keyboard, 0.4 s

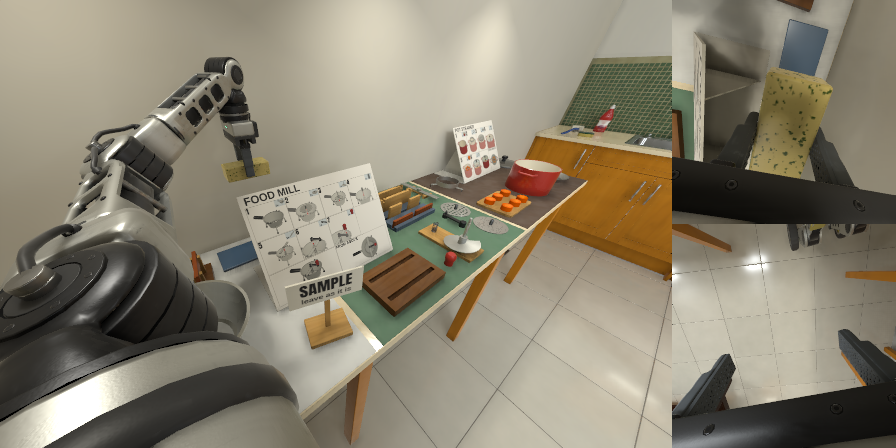R 394 75 -165, 0 100 0, -67 0 74, 110. L -239 212 578, 0 100 0, -58 0 82, 50. Base. Head 48 34. Camera 507, 0 56 83, 100 0 0

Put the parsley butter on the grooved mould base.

L> d78 r23 w9 x2
